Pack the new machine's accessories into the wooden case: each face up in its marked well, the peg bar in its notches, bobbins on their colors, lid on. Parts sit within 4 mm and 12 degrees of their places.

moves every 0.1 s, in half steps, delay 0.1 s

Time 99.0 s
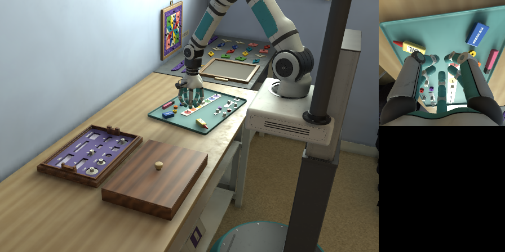C528 R511697668499600499505501600028t500478646i521493647m512518647r487518646l479493646e551551628

R619512530502520498500t500501500m500499500r500499500
R616514524500518498500m499499500
R603516516500516498500i499500500r501499500
R585516510500514498500r500501500
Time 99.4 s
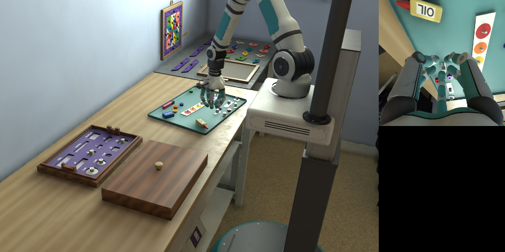C528 R536700674499600500520500598026t500479646i520494647m512516647r487518646l479493646e563548634

R564516503500510500500t500501500i498500500m499499500r501499500l501501500
R544516500500508500500
R526514500i499500500m501500500r500499500
R512510500500502498500i501500500m501501500r500499500
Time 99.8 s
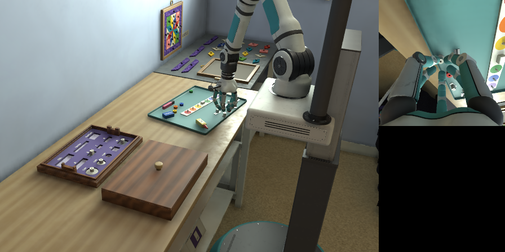C528 R548704675499600500527501596024t500480646i519494647m511516647r488517646l480494646e569548638

R506506499i501500500
hold
hold
hold
R500498500
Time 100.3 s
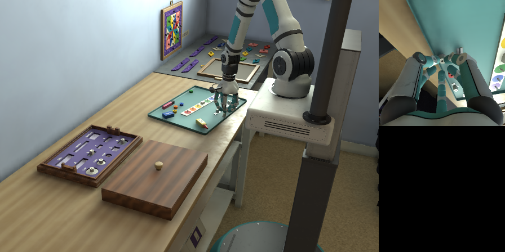C528 R550705675500600500528500596025t500480646i520494647m512517647r488516646l480494646e569549639

hold
R498500498
hold
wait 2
R502502498
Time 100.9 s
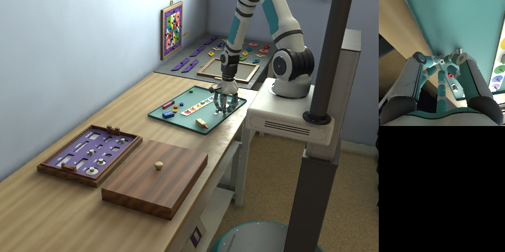C528 R549705675500600500528500596025t500480646i520494647m512517647r488516646l480494646e568549639

R502506498
R502510498
R500512498
R500510498
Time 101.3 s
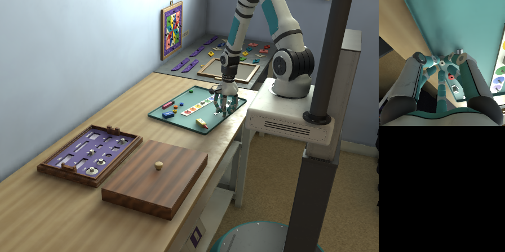C528 R549707675500600500528500596025t500480646i520494647m512517647r488516646l480494646e568550640

R502508498
R502506500
R500504500
R500506498
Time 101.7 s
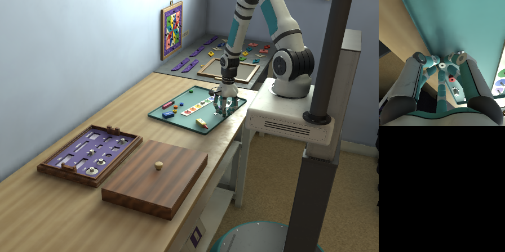C528 R549709675500600500528500596025t500480646i520494647m512517647r488516646l480494646e567552642

R502506498
hold
R502500498
Rt500501500i498501500m499499500r501500500l501500500
Rt500504500i495502500m497496500r502497500l504501500
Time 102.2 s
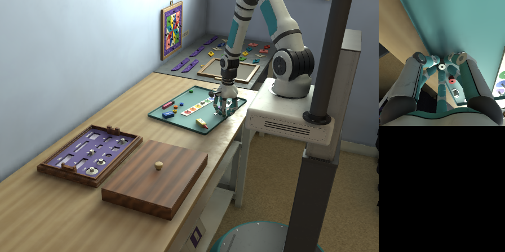C528 R549710675500600500528500596025t500480646i520494647m512517647r488516646l480494646e566553643

Rt500505500
Rt500505500i495501500m497496500r502496500l504501500
Rt500505500i495501500m497495500r502496500l499500500
Rt500505500i495502500m497496500r502497500
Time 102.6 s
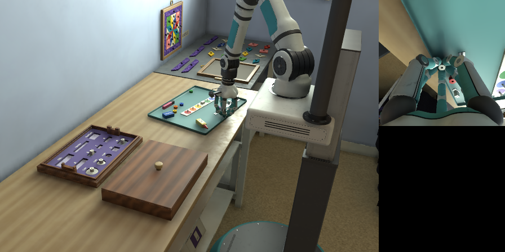C528 R549710675500600500528500596015t500485646i514495647m509513647r490513646l483494647e566553643

Rt500501500i494502500r503496500
Rt500502498i496501497m497496497r503497498l505501498
Rt500507495i491503493m494491493r506492494l511503495
Rt500511493i486505490m491487490r509488490l515505492
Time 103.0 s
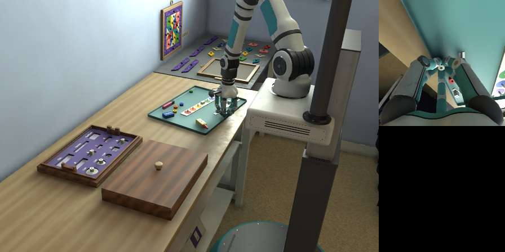C528 R549710675500600500528500596011t500486647i511496647m507510647r491511647l483495646e567553642

Rt500511494r509488491
Rm493489492
Ri488505492
Rr510489491
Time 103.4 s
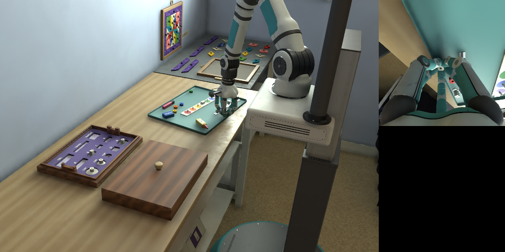C528 R549710675500600500528500596009t500487646i510496646m506509646r491510646l484495646e566553643

Rm493489493
R500496500
R496486499
R488472498502498500500
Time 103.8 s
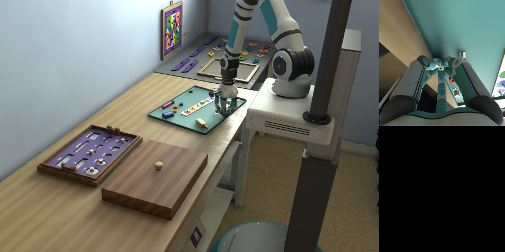C528 R549710675500600500528500596009t500487646i510496646m506509646r492511646l485495645e567553642

R471462494502494500500r509488491l511503494
R447456491500490500500
R421458485498484500500
R400464480500480500500
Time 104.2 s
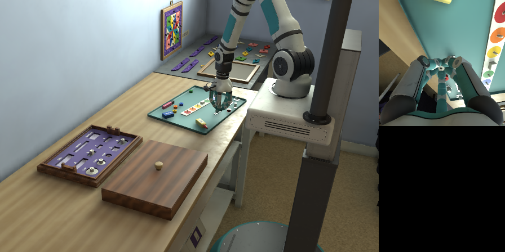C528 R540701674500600500522500598009t500487646i511496646m507509646r492511646l486496645e565548636

R385472470500480502500t500511494i488506493l510502495
R380478460500478502500
R381482452498478500500
R384486448498478500500
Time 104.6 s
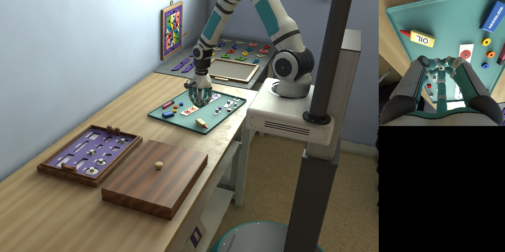C528 R514696667500600501506499600009t500487646i511496646m507510646r492511646l486495645e556548628

R387488442500478502500
R390490435500478502500
R393494429500478502500
R395496425498478502500i488506492m493488492
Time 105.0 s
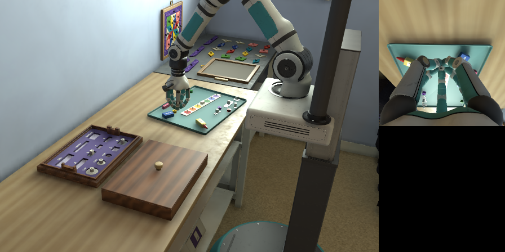C528 R489694653501600501489499599009t500487646i511496646m507510646r492511646l486495645e545551621

R400496422498478502500
R402496418500478502500
R407498413500476502500
R411500409498476502500
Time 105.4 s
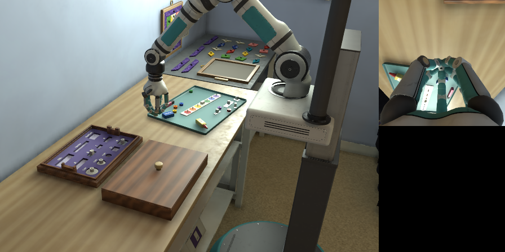C528 R466693635500600501472500596009t500487646i511496646m507509646r492511646l486495645e534556612

R414502406498476502500
R418504402500474502500
R423506399500472502500
R427508397500472502500
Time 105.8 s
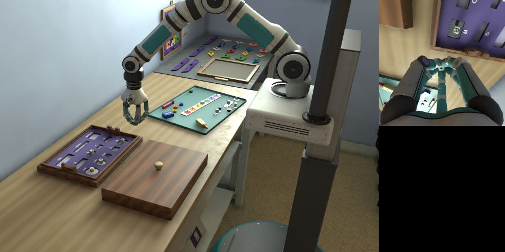C528 R447694614500600500454500589009t500487646i511496646m507509646r492511646l486495645e525564602

R434510394498470502500
R442514393498468500500
R453518401500470500500
R465522415500472502500
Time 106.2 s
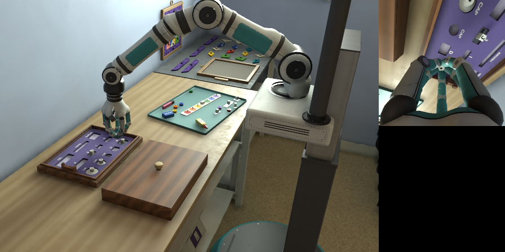C528 R433698590501600500435500576009t500487646i511496646m507509646r492511646l486495645e517575591

R478524437498478502500
R488524458498484502500
R495518477500492502500i488507491m494488492r510488490l509502495
R499512490500496502500
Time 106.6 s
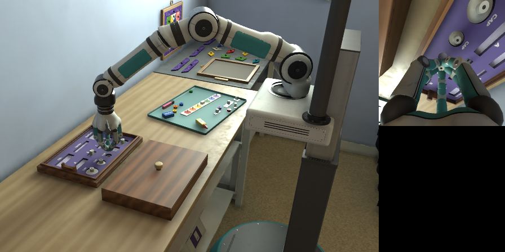C528 R428703578500600500424500565009t500487646i511496646m507509646r492511646l486495645e513583583

hold
R504500501
hold
hold
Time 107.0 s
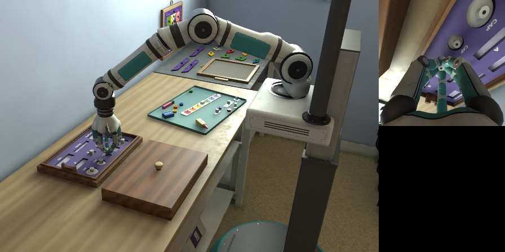C528 R428704577500600500423500564009t500487646i511496646m508509646r493511645l486495645e513584583

hold
hold
R504498503t501511493i488507492r509487491l508502496
hold
R504496503
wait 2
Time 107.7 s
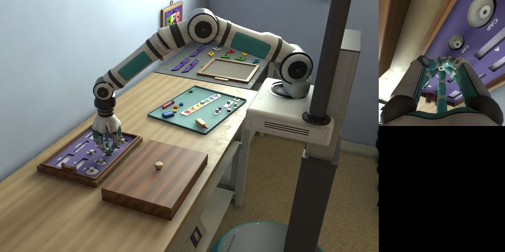C528 R428704577500600500423500564009t500487646i511497646m508509646r492511646l486495645e513584583

hold
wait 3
R501500496500500498500
R499504494503500496500
R501506496t501511493m492489492
